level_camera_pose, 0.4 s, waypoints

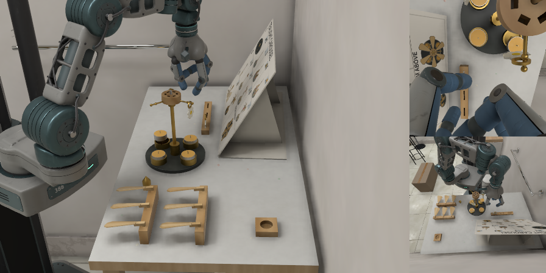R -63 637 1333, 0 100 0, -69 0 72, 30, tips 0 -25 157, -23 0 98, 0 25 158, -51 0 158. Base. Camera 803, -2 52 86, 100 3 0
R484659583500600500431500572030t500500500i500500500m500500500r500500500 B500500500

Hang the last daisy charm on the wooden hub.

R490669588500600500469500595031
